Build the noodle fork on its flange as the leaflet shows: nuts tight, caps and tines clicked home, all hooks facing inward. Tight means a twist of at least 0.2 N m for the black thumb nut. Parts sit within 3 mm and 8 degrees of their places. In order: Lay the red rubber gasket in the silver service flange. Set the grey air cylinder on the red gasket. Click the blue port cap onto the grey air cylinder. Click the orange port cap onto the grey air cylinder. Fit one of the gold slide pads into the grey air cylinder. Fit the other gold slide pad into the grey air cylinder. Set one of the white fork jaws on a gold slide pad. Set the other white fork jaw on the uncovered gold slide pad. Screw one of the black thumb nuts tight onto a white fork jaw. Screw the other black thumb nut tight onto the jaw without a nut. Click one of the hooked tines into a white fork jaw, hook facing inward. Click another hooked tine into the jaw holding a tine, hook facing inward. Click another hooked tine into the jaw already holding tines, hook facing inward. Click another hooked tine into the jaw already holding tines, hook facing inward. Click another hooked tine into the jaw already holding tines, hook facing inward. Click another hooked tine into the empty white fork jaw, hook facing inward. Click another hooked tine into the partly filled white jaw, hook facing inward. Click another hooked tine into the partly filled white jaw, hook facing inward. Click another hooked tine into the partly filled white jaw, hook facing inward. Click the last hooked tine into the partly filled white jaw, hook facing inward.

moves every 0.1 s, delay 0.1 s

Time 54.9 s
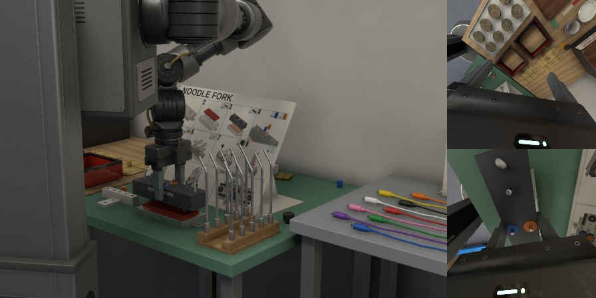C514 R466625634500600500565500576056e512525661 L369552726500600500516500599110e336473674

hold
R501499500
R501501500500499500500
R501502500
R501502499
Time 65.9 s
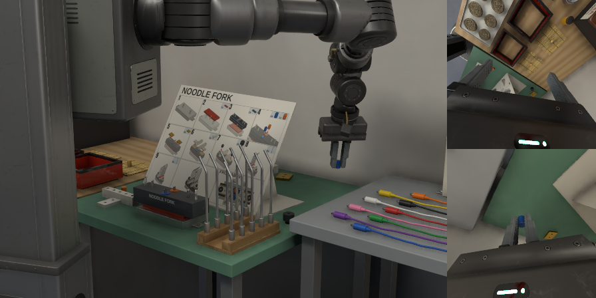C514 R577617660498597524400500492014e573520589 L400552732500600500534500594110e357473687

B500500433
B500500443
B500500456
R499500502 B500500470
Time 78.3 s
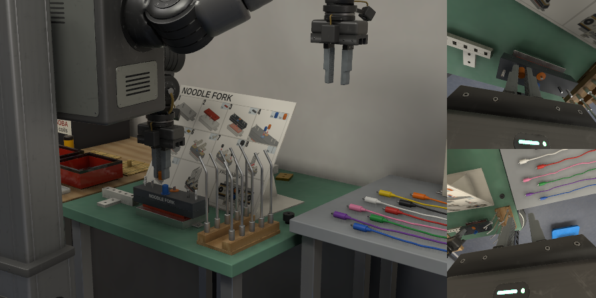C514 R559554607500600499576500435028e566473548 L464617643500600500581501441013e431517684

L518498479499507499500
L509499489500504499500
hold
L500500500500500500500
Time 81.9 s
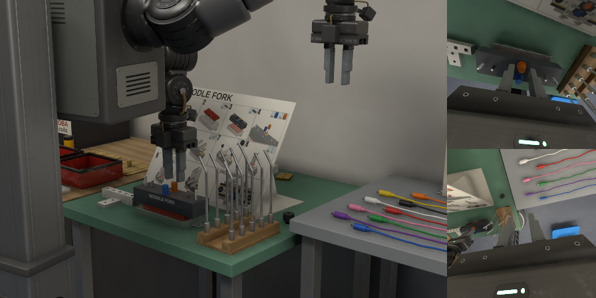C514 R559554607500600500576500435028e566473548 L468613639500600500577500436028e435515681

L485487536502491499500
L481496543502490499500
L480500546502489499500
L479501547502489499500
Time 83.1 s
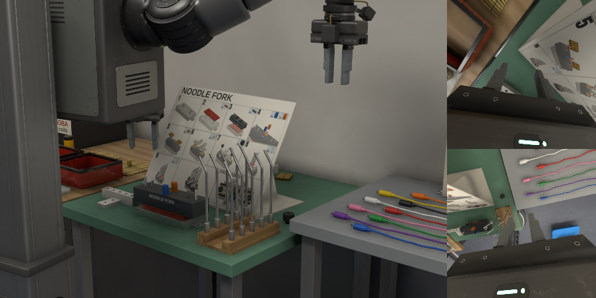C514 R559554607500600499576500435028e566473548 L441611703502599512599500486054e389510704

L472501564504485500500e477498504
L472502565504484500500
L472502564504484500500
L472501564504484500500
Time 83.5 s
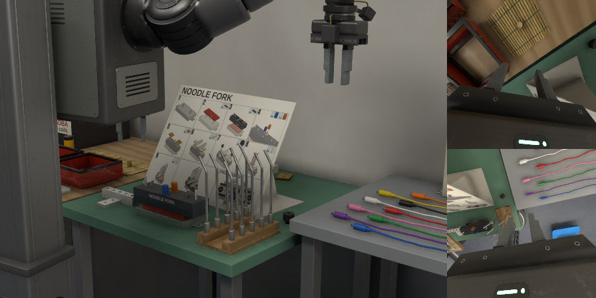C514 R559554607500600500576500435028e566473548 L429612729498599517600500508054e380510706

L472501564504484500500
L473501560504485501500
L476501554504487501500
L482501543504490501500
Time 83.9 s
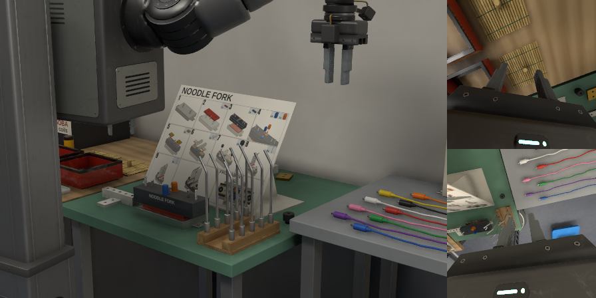C514 R558554607500600500576500435028e566473548 L418612754494598520596500528054e380515706

L487501531503493501500
L494500517502496501500
L497500507501498500500
hold
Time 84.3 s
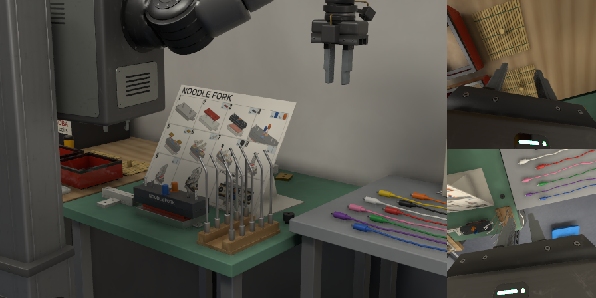C514 R559554607500600499576500435028e566473548 L414613762491597522594500535054e384518705

hold
hold
B500500499
B500500493
B500500481
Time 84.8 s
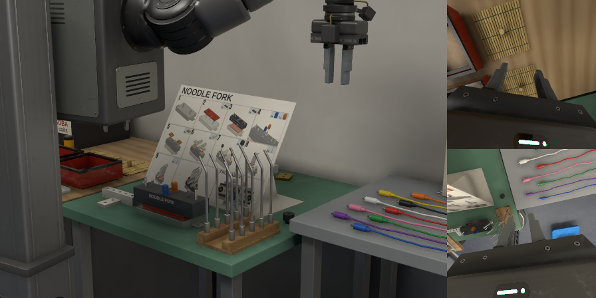C514 R559554607500600499576500435028e566473547 L414613762492597522594500535054e384517706

B500500467
R501500498 L503499499 B500500455
R502501497 B500500445
B500500435
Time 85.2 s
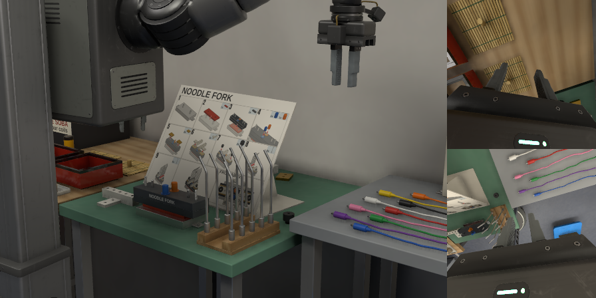C514 R562554593500600499569500428028e563473529 L435613762494597523597500525054e402518708

R500500498 L501499499 B500500428
B500500423
B500500420
B500500420
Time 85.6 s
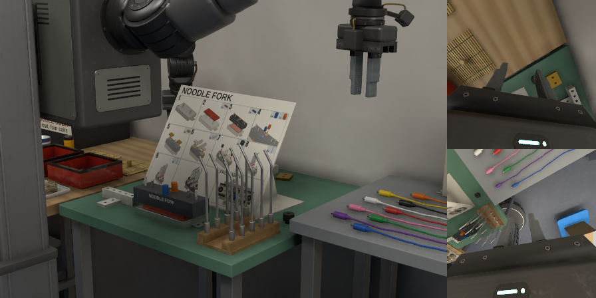C514 R565554561500600500552500415028e552473498 L476613753499597524600500504054e434518708

R500500499 B500500422
L500500500 B500500426
B500500432
R499499501 B500500439
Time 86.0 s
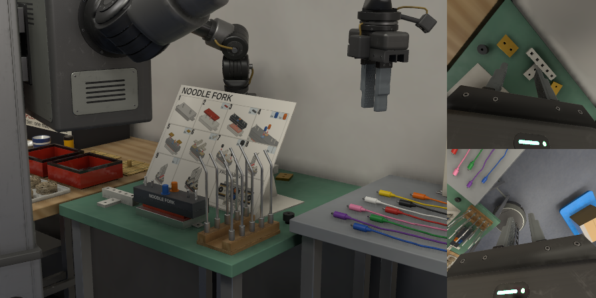C514 R561554527499600500532500405028e534473470 L517613735504597524598500482054e465518700

L499500501 B500500449
R500499501 L498500501 B500500461
R500499502 L498500502 B500500472
B500500485
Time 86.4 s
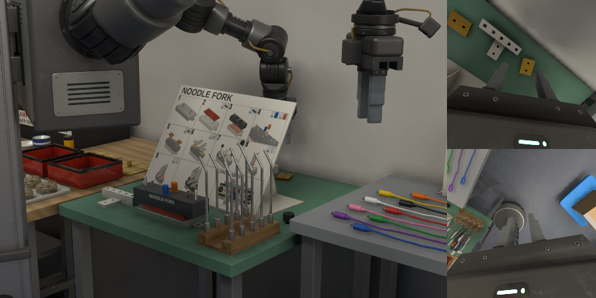C514 R555554508499600500519500402028e522473456 L539613719507597523595500469054e481518694

R500500503 L498500502
L499501502
hold
hold
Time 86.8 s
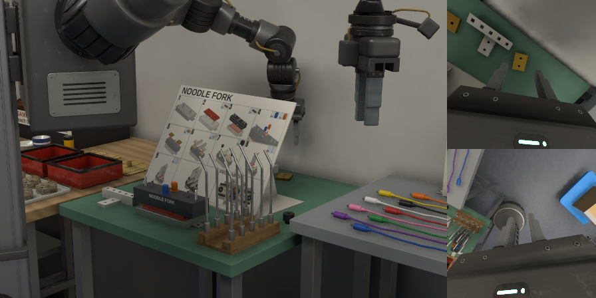C514 R554554506499600500517500402028e521473456 L542613718508597523594500467054e482518693

L500499499
hold
hold
hold
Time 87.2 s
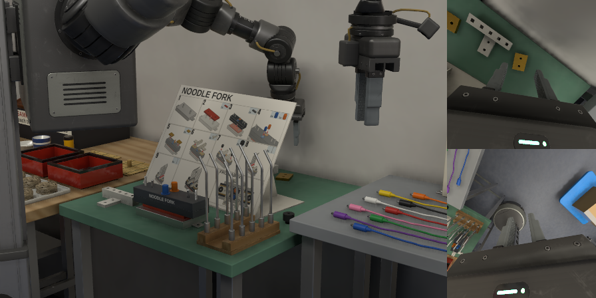C514 R554554506499600500517500402028e522473456 L542613718508597523594500467054e482517694

L500510500
L500522500
L500534500
L500538500
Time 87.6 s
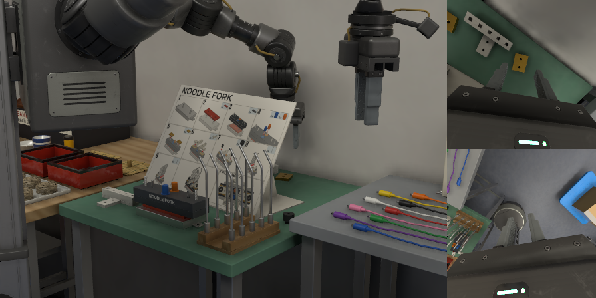C514 R554554506499600500517500402028e522473456 L541618718508597523594500467054e483523692

L500533500
L500523500
L500512500
hold
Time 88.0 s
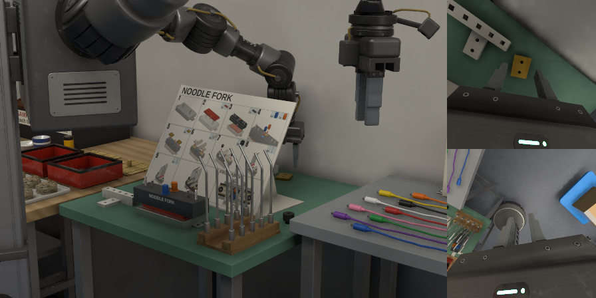C514 R554554506499600500517500402028e522473456 L542630718508597523594500467054e485532688

hold
hold
hold
L499508500500501500500
L499516500
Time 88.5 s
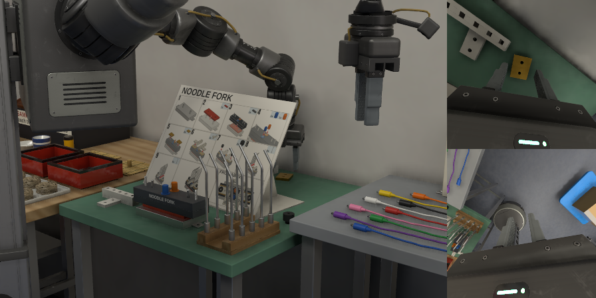C514 R554554506499600500517500402028e522473456 L542631718508597523594500467054e485533688

L499519500
L500514500501500499475
L500508500
L500503500500500500500
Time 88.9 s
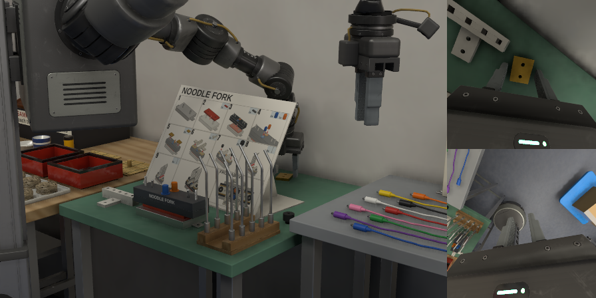C514 R554554506499600500517500402028e522473456 L542638718508597523594500466054e485538686

hold
hold
hold
hold
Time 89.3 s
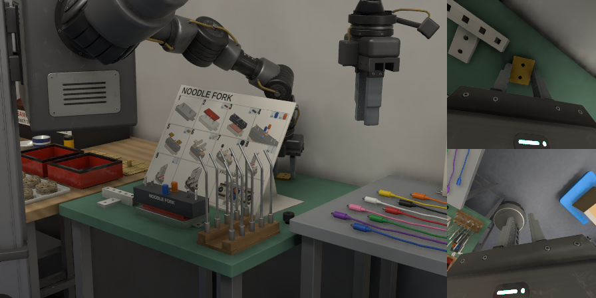C514 R554554506499600500517500402028e522473456 L542638718508597523594500466040e485538685

hold
L499488499
L498476498
L496462494
L492454489
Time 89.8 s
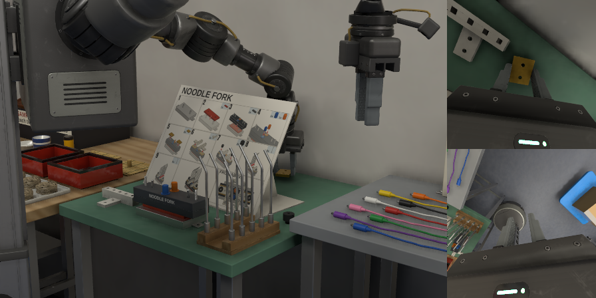C514 R554554506499600500517500402028e522473456 L541632717508597523594500466040e483530690

L490444485
L489437482
L488434481
L488433482
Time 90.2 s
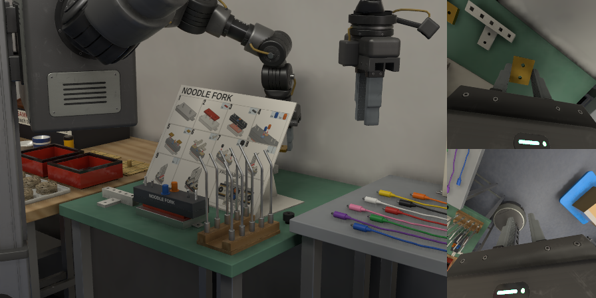C514 R554554506499600500517500402028e522473456 L537609711509597523594499466040e476512699

L488434482e487455506
L488435480500499501500e489452500
L488437476500498501500e491447493
L487441471500496501500e493445486
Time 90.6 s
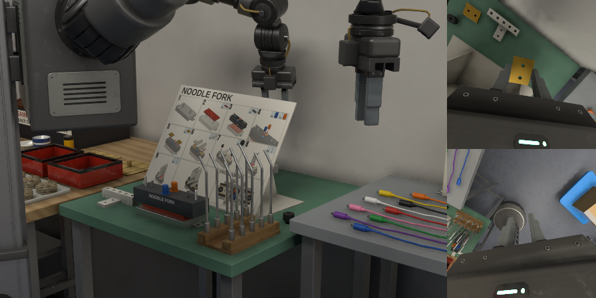C514 R554554506499600500517500402028e522473456 L533582703509597523594499467040e471492700

L486449463500492501500e496448480
L486458454499489501500e501453474
L486474444499485501500e509464469
L484490438500481501500e516473464
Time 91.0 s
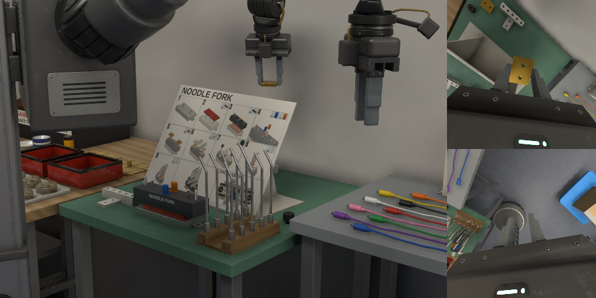C514 R554554506499600500517500402028e522473456 L527563688506597524597499478040e471474691

L479508436500478501500e521487466
L475520438500476501500
L469531445499476501500
L465538451499476500500
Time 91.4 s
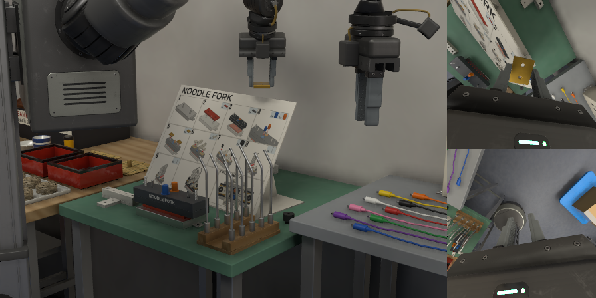C514 R554554506499600500517500402028e522473456 L519567663498597525600500508040e480473680

L462544457499477500500
L462546461499478501500e524532486
L461548462499479501500e524535484
L462547462500479500500
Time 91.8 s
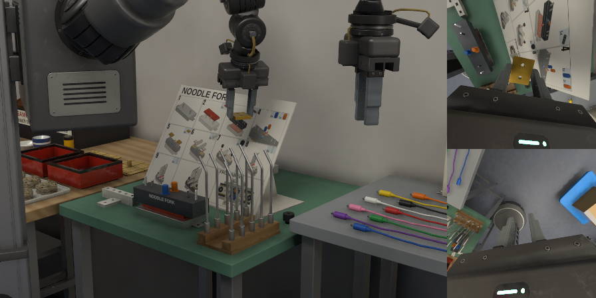C514 R554554506499600500517500402028e522473456 L504585646491597523592500539040e489485674

L461547463500479500500
L462545464499479500500
L465541468499481500500
L470536472500483500500
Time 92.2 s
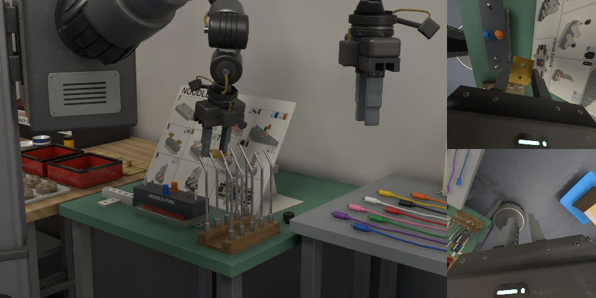C514 R554554506499600500517500402028e522473456 L489604631485597519577500564040e498504666

L477527479500487500500
L484519484500491500500e506520487
L492509492e503509494
L497503497e502501498
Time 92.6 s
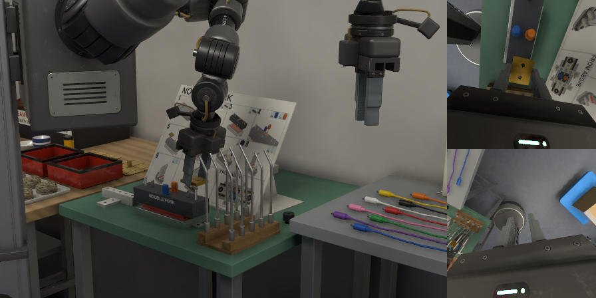C514 R554554506499600500517500402028e522473456 L480614623482597517566499576040e501513661

hold
L500499501500499500500
hold
hold
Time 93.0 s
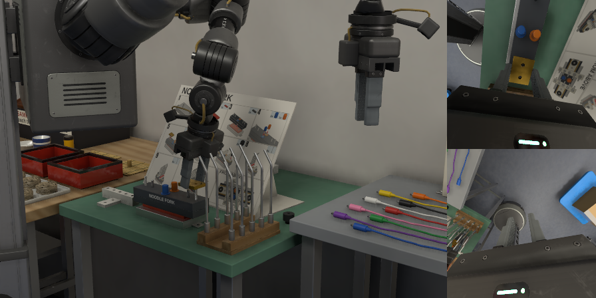C514 R554554506499600500517500402028e521473456 L480614623482597516565499576040e501513661

L500501500
L500503499499500501500
L500504499
L500505500
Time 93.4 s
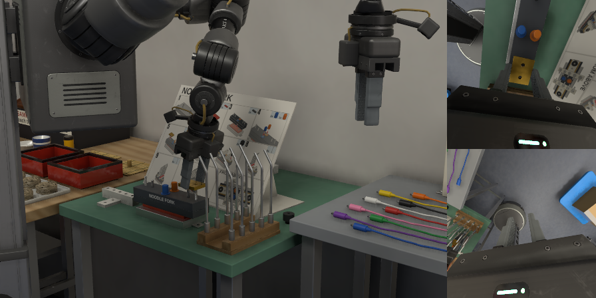C514 R554554506499600500517500402028e521473456 L480615622481597515565500576040e501514661

L500505501
L500505500
L500505500
L500505500
